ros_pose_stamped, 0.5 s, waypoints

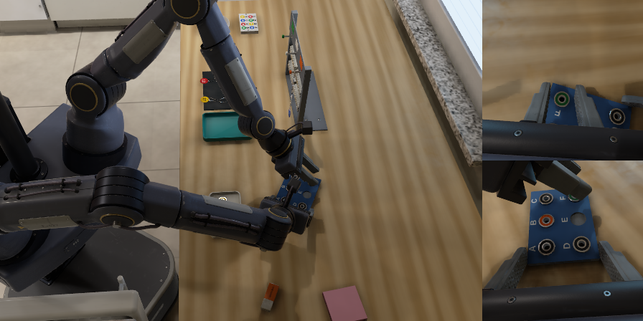R 567 264 18, -9 74 -67, 99 12 0, 90. L 579 362 42, 64 23 -73, 34 -94 0, 30. Camera 772 -375 1028, -30 55 -78, 87 49 1
right_pose: {position: {x: 0.5672, y: 0.2640, z: 0.0180}, orientation: {x: -0.607, y: -0.683, z: -0.270, w: 0.305}}
right_gripper: {position: 0.0896}
left_pose: {position: {x: 0.5793, y: 0.3621, z: 0.0422}, orientation: {x: -0.916, y: -0.162, z: -0.360, w: 0.063}}
left_gripper: {position: 0.0303}

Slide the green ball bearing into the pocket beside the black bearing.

right_pose: {position: {x: 0.5672, y: 0.2640, z: 0.0179}, orientation: {x: -0.607, y: -0.682, z: -0.270, w: 0.305}}
right_gripper: {position: 0.0750}
left_pose: {position: {x: 0.5797, y: 0.3618, z: 0.0260}, orientation: {x: -0.916, y: -0.162, z: -0.360, w: 0.063}}
